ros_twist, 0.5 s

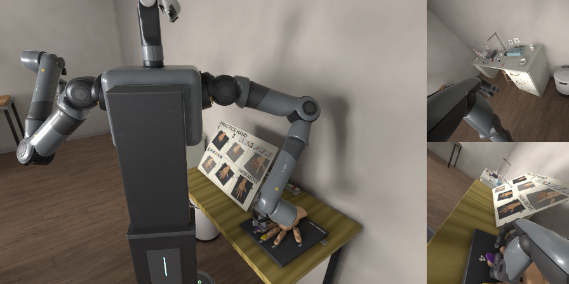R -28 -361 25, 15 2 -99, 99 8 15, 8, tips 17 30 103, 26 66 109, 6 44 75, -13 40 67. L 374 453 439, 0 0 -100, -100 0 0, 96, tips 17 13 122, 29 -106 123, 6 -107 125, -18 -107 121. Base. Camera -716 -105 716, 91 -9 -42, -10 -99 0

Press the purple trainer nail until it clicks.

right_twist: {linear: {x: 0.003, y: -0.006, z: 0.065}, angular: {x: 0.00, y: 0.00, z: 0.00}}
right_gripper: {position: 0.022}
right_thumb: {thumb_x: 0.000, thumb_y: -0.008, thumb_z: 0.004}
right_index: {index_x: 0.000, index_y: 0.000, index_z: 0.000}
right_middle: {middle_x: 0.000, middle_y: 0.000, middle_z: 0.000}
right_ring: {ring_x: 0.000, ring_y: 0.000, ring_z: 0.000}
left_twist: {linear: {x: 0.000, y: 0.000, z: 0.000}, angular: {x: 0.00, y: 0.00, z: 0.00}}
left_gripper: {position: 0.096}
left_thumb: {thumb_x: 0.000, thumb_y: 0.000, thumb_z: 0.000}
left_index: {index_x: 0.000, index_y: 0.000, index_z: 0.000}
left_middle: {middle_x: 0.000, middle_y: 0.000, middle_z: 0.000}
left_ring: {ring_x: 0.000, ring_y: 0.000, ring_z: 0.000}
cmd_vel: {linear: {x: 0.000, y: 0.000}, angular: {z: 0.000}}
